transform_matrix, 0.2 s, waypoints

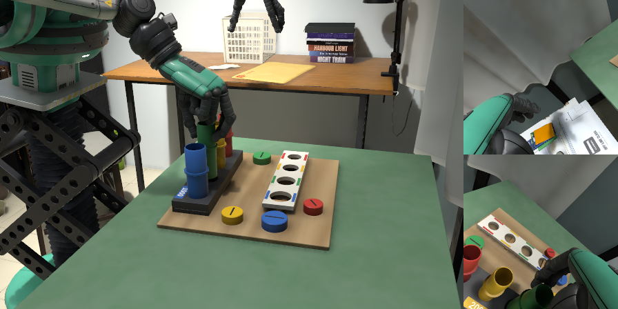R 503 -268 121, 0 2 -100, 100 3 0, 24, tips 15 25 125, 24 64 126, 5 65 125, -10 43 56, -22 42 51. L 494 154 240, 0 0 -100, -100 0 0, 96, tips 15 12 123, 21 -106 124, 4 -106 125, -13 -107 122, -28 -104 102. Camera 736 -928 378, -25 88 -40, 96 26 -3
right matrix: -0.027 1.000 -0.005 0.503 0.999 0.027 0.020 -0.268 0.020 -0.004 -1.000 0.121; gripper: 0.024; thumb: 0.015 0.025 0.125; index: 0.024 0.064 0.126; middle: 0.005 0.065 0.125; ring: -0.010 0.043 0.056; little: -0.022 0.042 0.051
left matrix: 0.001 -1.000 -0.001 0.494 -1.000 -0.001 0.000 0.154 0.000 0.001 -1.000 0.240; gripper: 0.096; thumb: 0.015 0.012 0.123; index: 0.021 -0.106 0.124; middle: 0.004 -0.106 0.125; ring: -0.013 -0.107 0.122; little: -0.028 -0.104 0.102

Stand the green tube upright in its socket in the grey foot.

right matrix: -0.027 1.000 -0.002 0.504 0.999 0.027 0.037 -0.267 0.037 -0.001 -0.999 0.116; gripper: 0.009; thumb: 0.017 0.044 0.120; index: 0.022 0.053 0.123; middle: 0.006 0.058 0.122; ring: -0.010 0.042 0.056; little: -0.021 0.041 0.052
left matrix: -0.001 -1.000 -0.001 0.494 -1.000 0.001 0.000 0.154 0.000 0.001 -1.000 0.240
